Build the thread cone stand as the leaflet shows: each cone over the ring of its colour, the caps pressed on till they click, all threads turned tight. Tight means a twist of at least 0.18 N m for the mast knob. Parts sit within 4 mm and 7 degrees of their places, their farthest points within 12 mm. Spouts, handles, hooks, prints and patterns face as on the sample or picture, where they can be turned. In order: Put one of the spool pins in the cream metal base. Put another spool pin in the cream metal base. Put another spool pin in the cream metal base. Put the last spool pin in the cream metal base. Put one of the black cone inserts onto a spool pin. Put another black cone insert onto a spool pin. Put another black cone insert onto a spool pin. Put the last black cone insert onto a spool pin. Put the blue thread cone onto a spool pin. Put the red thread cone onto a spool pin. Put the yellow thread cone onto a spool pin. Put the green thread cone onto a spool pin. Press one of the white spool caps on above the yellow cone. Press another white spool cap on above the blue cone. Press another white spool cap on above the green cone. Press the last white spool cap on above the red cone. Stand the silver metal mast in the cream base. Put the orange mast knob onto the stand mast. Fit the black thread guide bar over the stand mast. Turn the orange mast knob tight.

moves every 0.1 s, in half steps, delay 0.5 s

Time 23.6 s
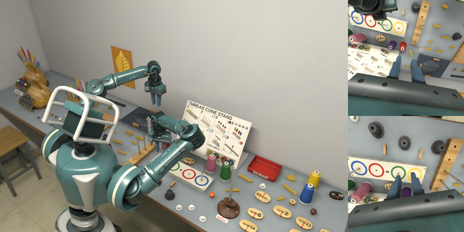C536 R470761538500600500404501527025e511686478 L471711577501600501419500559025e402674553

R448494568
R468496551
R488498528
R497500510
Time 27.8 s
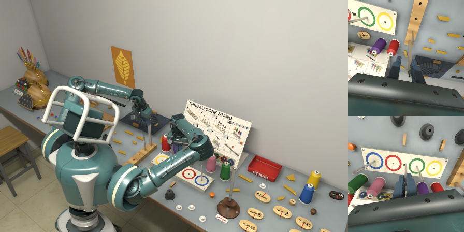C536 R505763531500600501404500527007e525691459 L454750577517596524419500559025e373677567

L499500498
hold
R500500500
R500504500
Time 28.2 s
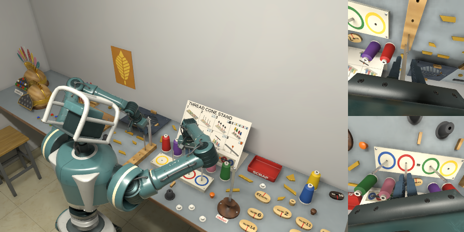C536 R514766527500600500404500527007e527693455 L451760577521594528419500559025e371679568

R498508501
R498512501
R500514500
R500516500
R500516500
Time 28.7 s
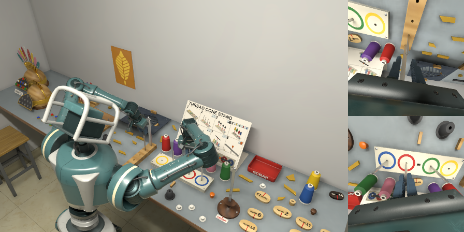C536 R513766527501600500404501527007e527693455 L451760577521594528419500559025e371679568

R500514500
hold
hold
R502516499503500500500 L504528505
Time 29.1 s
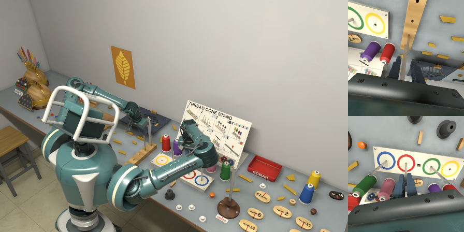C536 R513768527501600500404501527007e527694456 L451760577520594528419500559025e371679568

R502526499 L505554506e511542519
R502534499 L504562505e511550522
R502532499 L502554503
R502524499503500500500 L501534502
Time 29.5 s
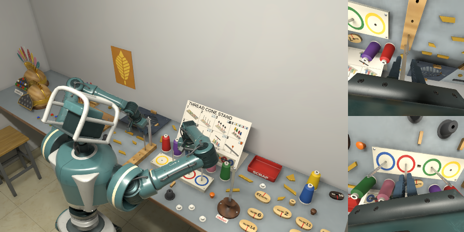C536 R513769527501600500404501527007e527695456 L451760577521594528419500559025e371679568

hold
L503502500
L503500500500500500475
hold
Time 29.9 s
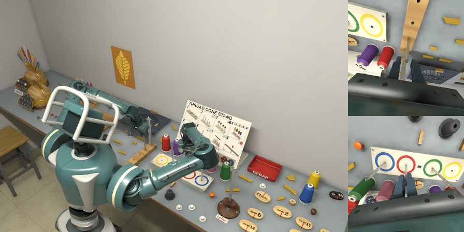C536 R513773527500600501404500527007e528696456 L451770577520594528419500559025e374687572

hold
hold
hold
hold
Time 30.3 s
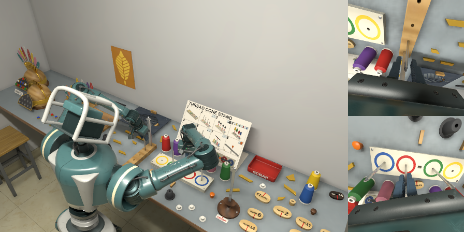C536 R513773527500600502404500527007e528696455 L451773577521594528419500559025e374688572

hold
hold
hold
L502502503
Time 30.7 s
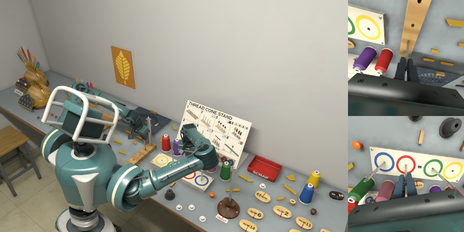C536 R513773527500600502404500527007e528696455 L451773577521594528419500559007e374688572

hold
L502502503
hold
hold
R502524499
R502526499
L504502502
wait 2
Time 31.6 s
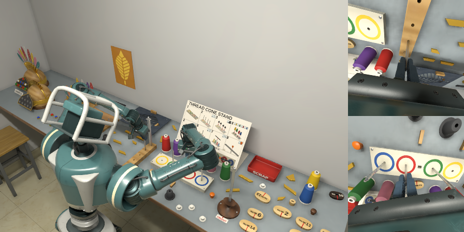C536 R513773527500600502404500527007e528696455 L451773577521594528419500559007e374688572

R502514499500500500510 L502478503
R500504500500500500511 L504456502
R500500500 L510450497
R500492500500500500505 L521460485
R500474500 L546478464
R500456500 L571494445e578490478
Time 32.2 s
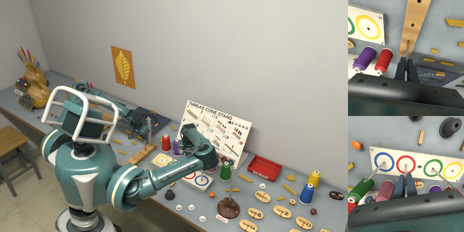C536 R513773527500600502404500527007e528696455 L451771577520594528419500559007e374687572

R500448500 L587508429e601496468
R499450496500502500534 L591510424
R487462482497504502500e496476488 L573512437
R474476464491508504500 L553512457
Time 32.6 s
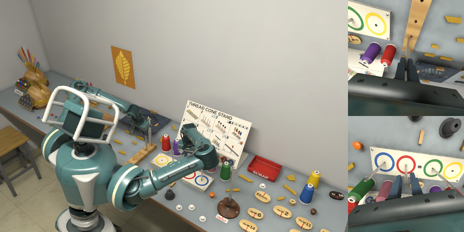C536 R513771527500600501404500527021e528696455 L456763574521594528419500559007e377684570

R457494442482514506500 L526506478
R444510427479520508500
R439528420477522509500e504502482
R439542420474522512500e505506489
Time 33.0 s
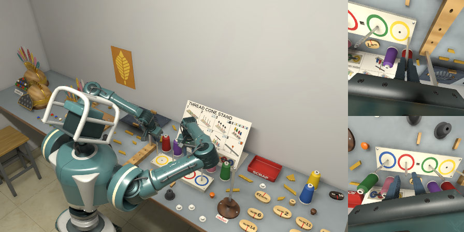C536 R512761526500600501404500528039e527691452 L474765560520594528419499559007e397684563

R442554428475522513500
R444564437476524515500
R449572448478522514500
R460574460479518513500
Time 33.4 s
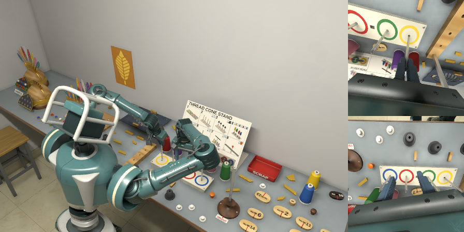C536 R502762511494599487409500541055e528690448 L478765557520594528419500559007e400685561

R475562476485514511500
R487548489490510507500e502524516
R495526496
hold
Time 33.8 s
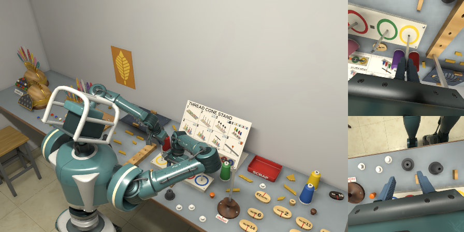C536 R490775497481594472417500555055e529696449 L478765557521594528419500559006e400685561

hold
hold
hold
hold
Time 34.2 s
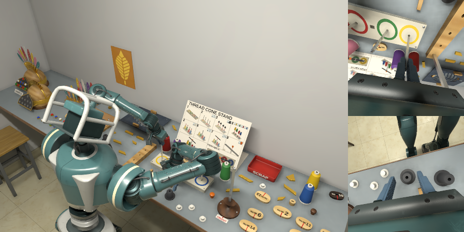C536 R486786494474590466421500562055e530702452 L478765557520594528419500559006e400685561

L499500498
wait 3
L500504500
L500510500
L500514500
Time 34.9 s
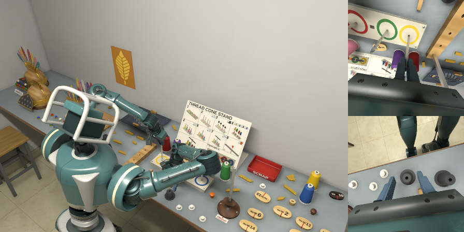C536 R486786494474590466421500561055e530702452 L478766557520594528419500559006e400685561

L500514500
L500516500
L500516500
hold
hold
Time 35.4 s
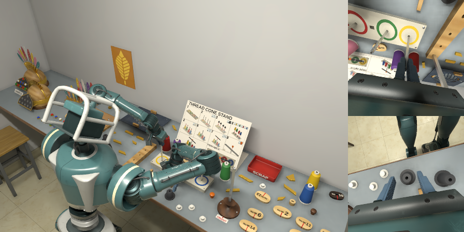C536 R486786494474590466421500561055e530701452 L478767557521594528419500559006e401686562

L501508502
hold
R500506500 L500508500
R502526499e506528495 L500516500502500499500
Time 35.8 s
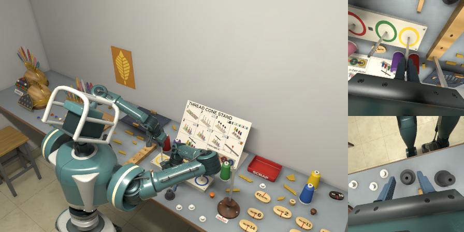C536 R486786494474590466421500561055e530701452 L477769557520594528419500559006e401687562

R503548498e505544504 L500526500
R504558499 L500532500
R501552502 L501532502
R500532500 L501524502
hold
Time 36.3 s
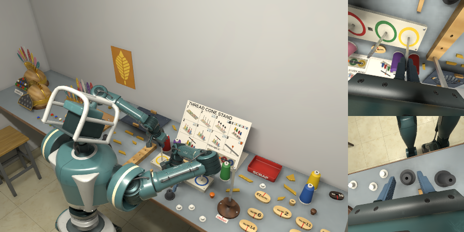C536 R486788493474590466421500561055e530704452 L477770557521594528419500559006e402687562

L500518500499500498500
R502500503500500500460
R501500502500500500460
R501500502500500500460
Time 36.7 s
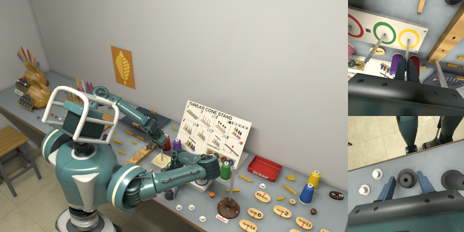C536 R486798493474590466421500562055e531710454 L478773556521593529419500559007e403689562

R501500502500500500460
hold
hold
hold
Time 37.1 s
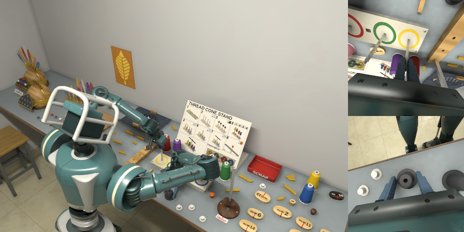C536 R486798493474590466421500562041e531711454 L477773556521593529419500559007e402689562

hold
hold
hold
R502502503
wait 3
R501474502 L501510502500500500510
R503442500 L501502502500500500511
